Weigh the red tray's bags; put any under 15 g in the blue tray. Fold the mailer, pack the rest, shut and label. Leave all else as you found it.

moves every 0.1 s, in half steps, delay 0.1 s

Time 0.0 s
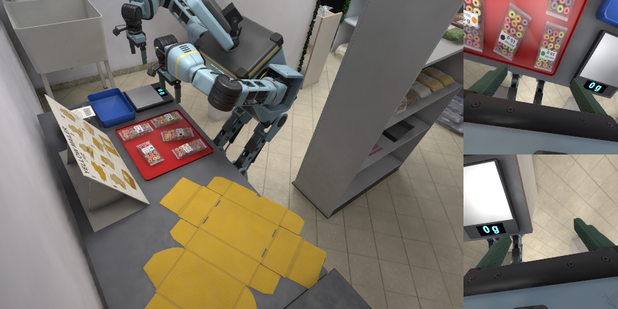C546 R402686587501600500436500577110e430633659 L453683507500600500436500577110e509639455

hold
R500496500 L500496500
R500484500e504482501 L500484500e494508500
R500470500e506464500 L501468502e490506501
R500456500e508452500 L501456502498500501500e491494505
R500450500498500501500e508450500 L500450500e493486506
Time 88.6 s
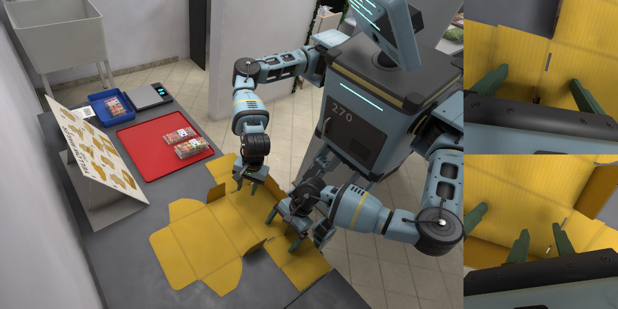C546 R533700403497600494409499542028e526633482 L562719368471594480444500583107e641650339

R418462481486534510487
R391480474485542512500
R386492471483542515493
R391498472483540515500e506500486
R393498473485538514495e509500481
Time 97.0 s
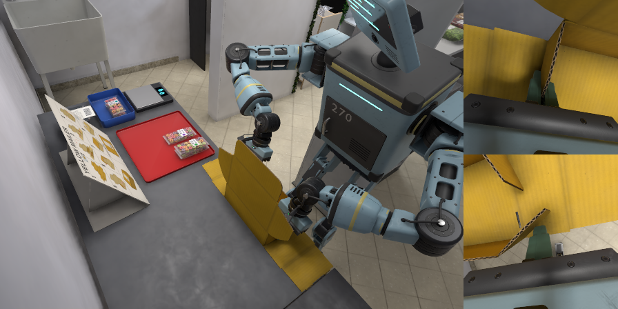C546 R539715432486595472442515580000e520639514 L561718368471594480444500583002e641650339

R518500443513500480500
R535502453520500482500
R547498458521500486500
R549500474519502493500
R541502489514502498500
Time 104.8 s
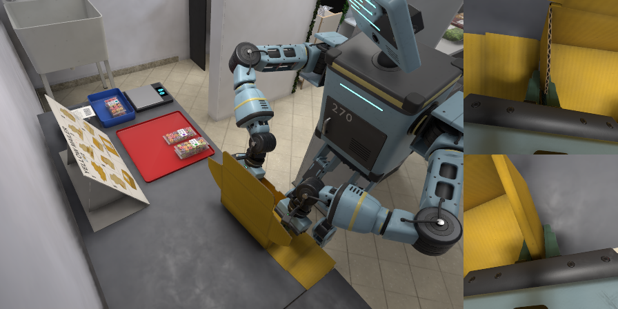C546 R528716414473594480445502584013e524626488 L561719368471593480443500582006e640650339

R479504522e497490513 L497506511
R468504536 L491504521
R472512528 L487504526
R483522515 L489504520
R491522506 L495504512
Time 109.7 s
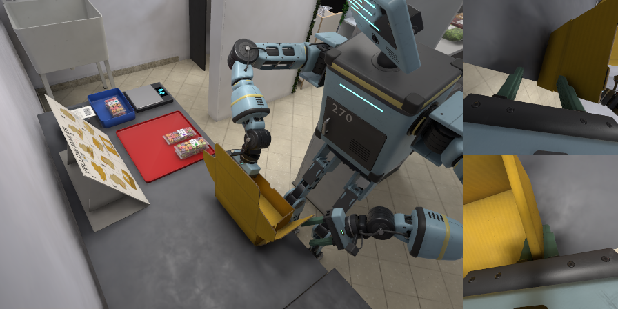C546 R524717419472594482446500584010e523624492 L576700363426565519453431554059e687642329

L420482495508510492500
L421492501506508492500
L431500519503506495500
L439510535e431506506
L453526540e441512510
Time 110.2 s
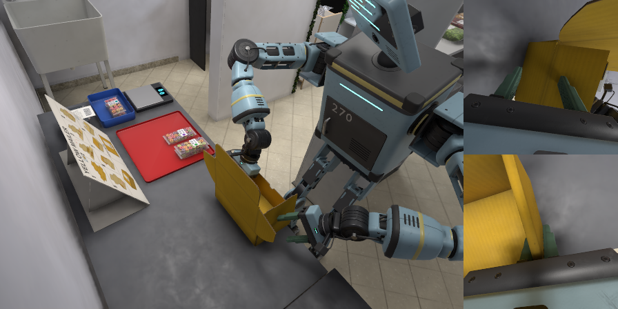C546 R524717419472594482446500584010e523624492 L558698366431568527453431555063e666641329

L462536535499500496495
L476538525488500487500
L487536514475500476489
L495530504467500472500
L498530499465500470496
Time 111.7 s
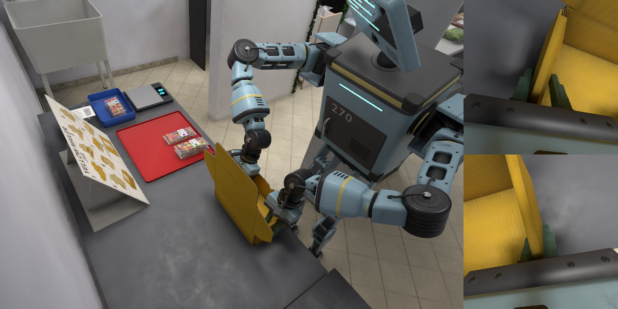C546 R524717419472594482445500584009e523624492 L553714371473594478435499576028e628635344

L511498478499498498490
L511498478499496496490
L507498481497496497490
L505498486497498497491
L501500489498498499486
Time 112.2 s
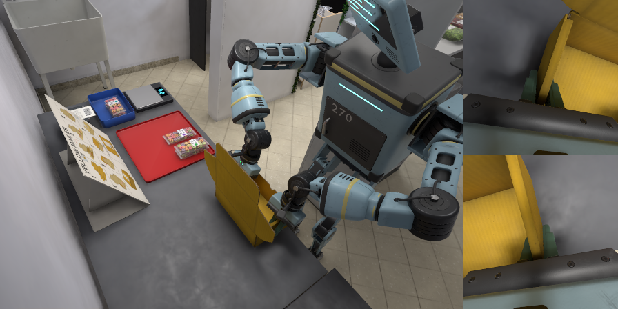C546 R525717418473594481445501583009e523625492 L555713369473594479435499576011e631635342

hold
hold
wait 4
L502514491499494498506
L500528492
L500538492
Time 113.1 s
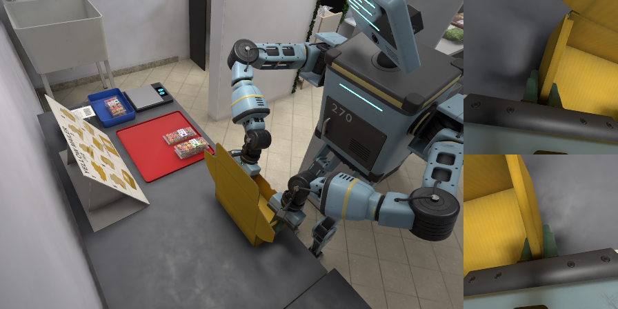C546 R525717418472594482445500583009e523624491 L555714369473594479436498576011e631636342

L500544492497496497506
L502540491
L502528491498498499506
hold
hold
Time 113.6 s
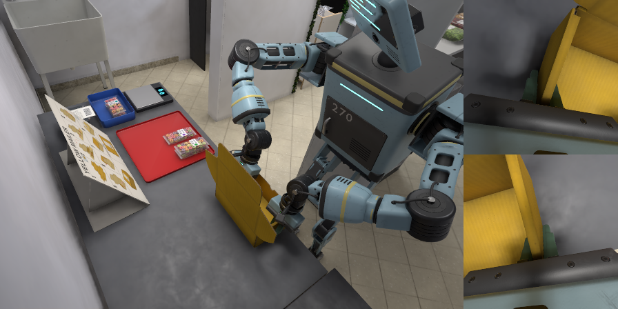C546 R525717418473594481445500583009e523625491 L555717369473594479435498576012e631637342

R494518508 L502516491498498499490
R498508509 L504508493
R510506506 L518506491496496499500e509492494
R520504505499502502500 L533504491
R518504504 L528504490
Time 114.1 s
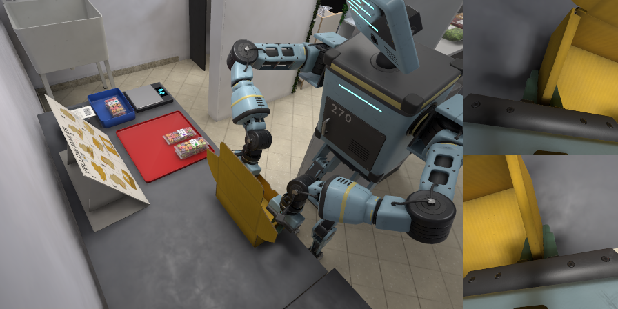C546 R526717418472594481445500583009e523625491 L556717369473594479435498576011e632636341

hold
L506506490
hold
B501500500
B509500500
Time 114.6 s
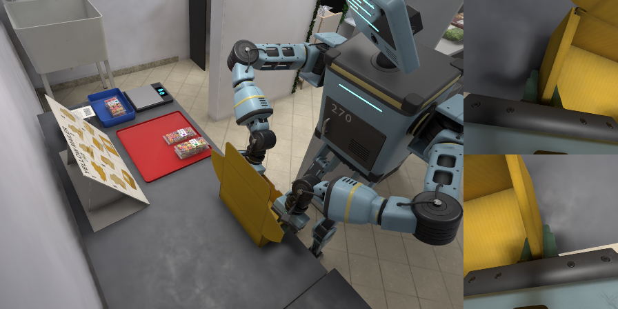C546 R528716418472594481444500583009e523625491 L559717369473594479435498576011e633636340

B520500500
B526500500
L499510488 B521500500
hold
hold
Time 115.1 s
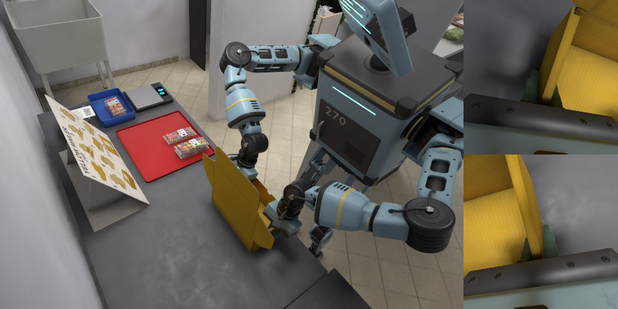C546 R520717412473594482444500583009e516624485 L550717363474594480435498576011e626636335

L512504497496494499500
hold
hold
L501506489
hold
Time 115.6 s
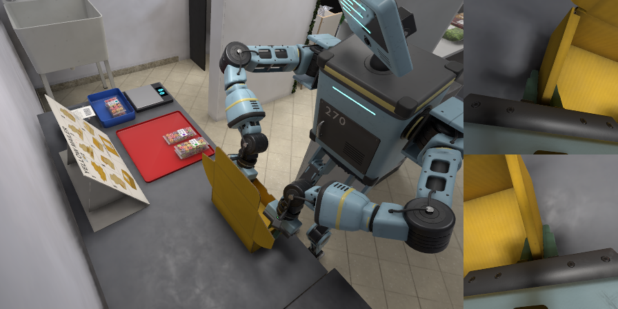C546 R521717413473594481444500583009e516624486 L552717364473594479435498576011e626636335

hold
R500502500500500500500 L500502500500500500500
R500504500500500500523 L500504500500500500521
hold
hold
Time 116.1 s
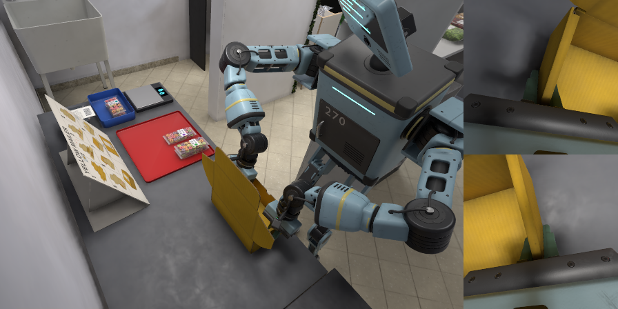C546 R521716413473594481444500583024e516624486 L552717364473594480436498576021e626636335

hold
R500502500500500500500 L501502502500500500500
R500486500 L501486502500502500500
R498462499501498498500 L503462503501504498500
R497436497 L504436505501506498500
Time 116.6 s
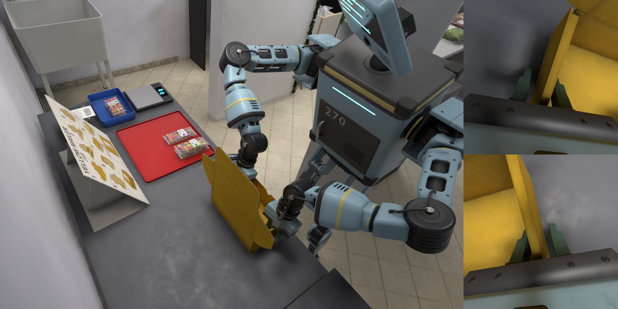C546 R521714413473595482444500583032e516622487 L552715364474594480436499577032e627634334

R497424497503498495500e504452514 L508424506503510495500e511452495
R496420499505496495500e505450517 L509418504502512493500
R488422508506496492500e502460524 L513416494501516496514
R469448539512498484500e496478545 L529418471501534502500
R447472571515500477510e491492567 L547414446497554511521
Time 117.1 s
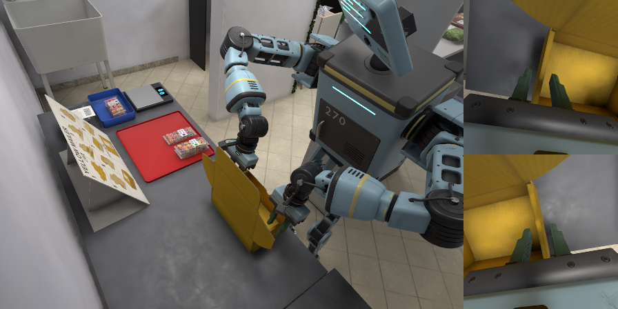C546 R519694414479597485442500581032e516612494 L555694364475596484446500584045e635622331

R436490586513500480500 L558414432496564516500
R432502593509500487512 L559420434496564516506
R430510594508500492500 L546438448497550513500
R430510594507500494510e500512568 L530458465496536509500
R430512592506500492500e503512565 L516480481497520505500
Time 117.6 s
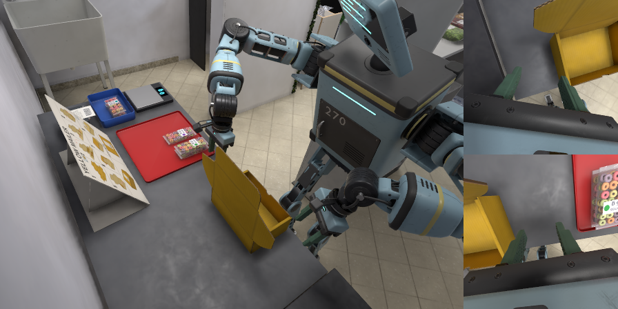C546 R501693437493600495441500581058e514615515 L569674348458591498494499600065e666619324

R430510592506500492509e506512561
R433510589505500495500
R439508581505500495503
R453508565
R468504542503500497500
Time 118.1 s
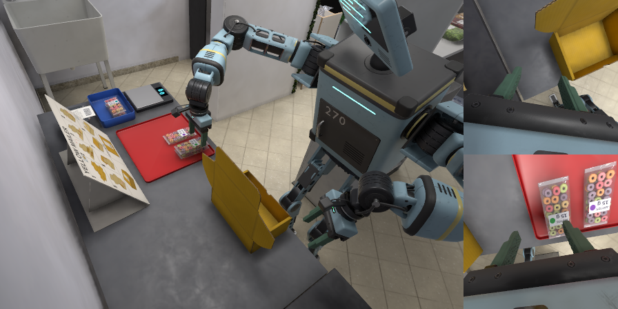C546 R484695460500600499441501581075e516619528 L570672347457590500500500600065e667619324

R484502519
R495502505
hold
R500500500 L500500500
hold
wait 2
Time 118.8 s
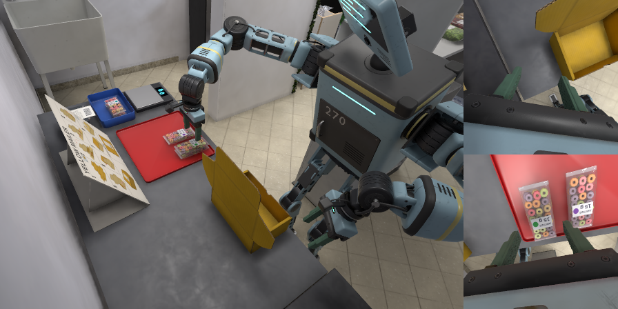C546 R481696464500600500441500581075e516619529 L570672346457590500500500600065e667619324

R500498500
hold
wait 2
R500530500500502500500
R500558500e494516487
R502576499500502500500
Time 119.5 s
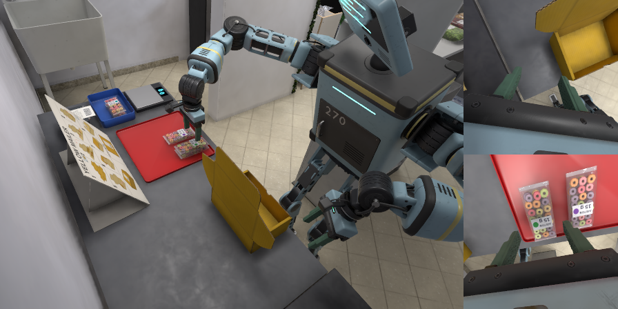C546 R481699464500600500442500581075e515621528 L570672347457590500500500600065e667619324

R500576500500502500500
R501572502500502500500
R500556500
R500532500
R500510500500502500460
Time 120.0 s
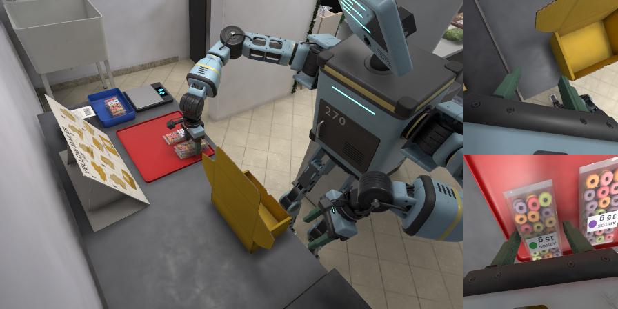C546 R481717464500600500443500582075e514628524 L570672347457590500500500600065e667619324

R502500499500502500460
R502500499500500500460
hold
R500496500
R500470500
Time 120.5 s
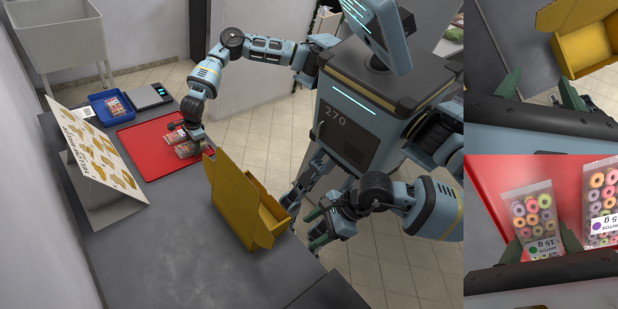C546 R481717464500600500443500582056e514628525 L570672346457590500500500600065e667619324

R500438500e503468512
R501410498e506456515
R508400492e508456514
R528406472e507458502
R553424450e502464485
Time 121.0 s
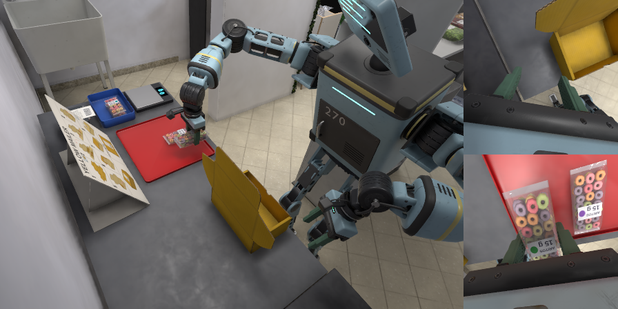C546 R482697462500600500444500583049e516618528 L570672347457590500500500600065e667619324

R573456426500498500500e496474464
R586484414e493480444
R590496405500498500500e493482429
R585498402e495484414
R582502399499498498500e498492409
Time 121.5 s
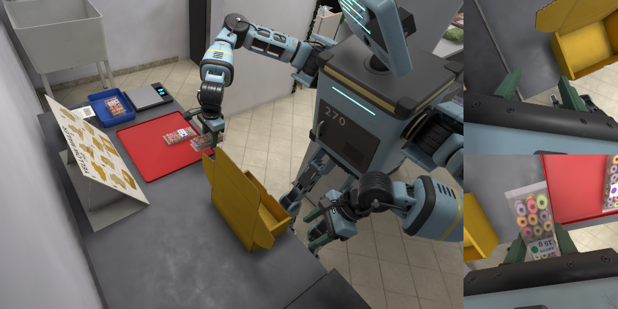C546 R503689442499600500442499582045e515612512 L570672347457590500500500600065e667619324

R577500394e504496399
R572500391e510498394
R570500392e518500391
R567500390e526504391
R567500390e533508394
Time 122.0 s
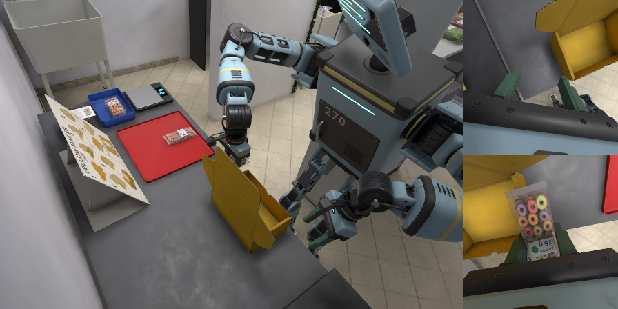C546 R521689416500600500442500581044e517612489 L570672346457590500500500600065e667620324

R567500390e541510393
R568504392e548518396
R565504395e556518402
R558512408e557524412
R533536439e540534441
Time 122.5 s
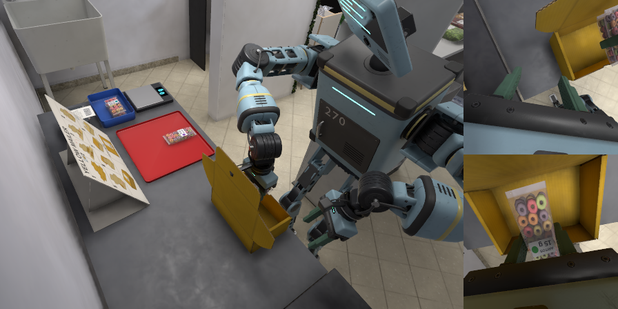C546 R541690385500600501442499581043e533617456 L570672346457590500500500600065e667619324

R509560471e518542468
R493572489e506544484
R493576496e505546488
R495566497e506540492
R498560501500500500500e506538492
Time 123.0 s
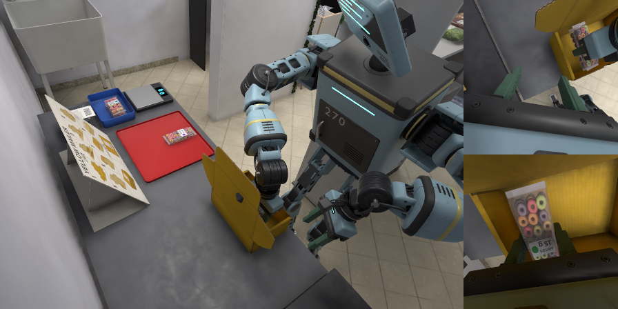C546 R544707378500600500442500581043e536628450 L570672347457590500500500600065e667619324

R498554501e505534495
R498546501e505528495
R500526500
R500508500500500500525
hold
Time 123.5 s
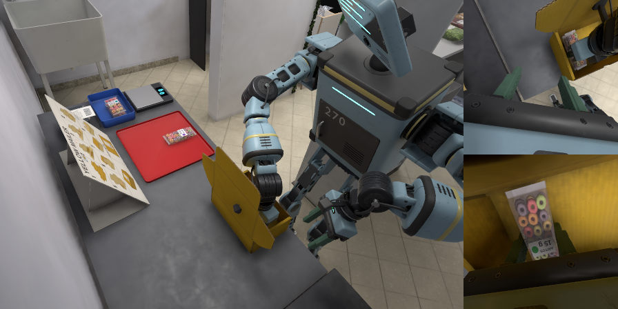C546 R543718378500600500442500581045e538634449 L570672347457590500500500600065e667619324

hold
hold
R500494500
R500476500
R500454500
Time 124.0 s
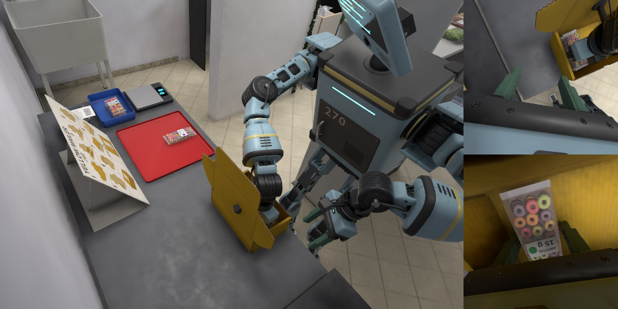C546 R543717378500600500442500581068e537633450 L570672346457590500500500600065e667620324

R500432500
R500418500
R497412505500500500500e494442514
R492418515
R466444549497500503500
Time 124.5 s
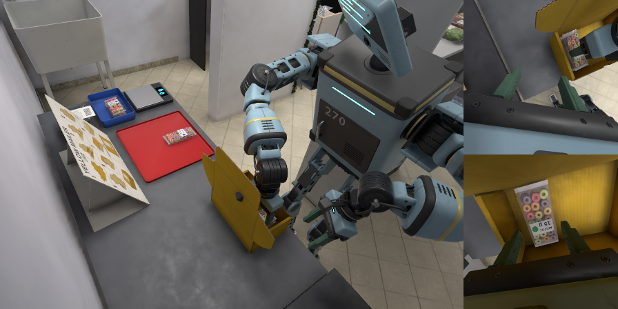C546 R543697379500600500442500581068e535620453 L570672346457590500500500600065e667619324

R442476584496500507500
R427492605494500508500e440462606
R428498609496500507500
R428500609496500507500
R430500606496500507500e464488611
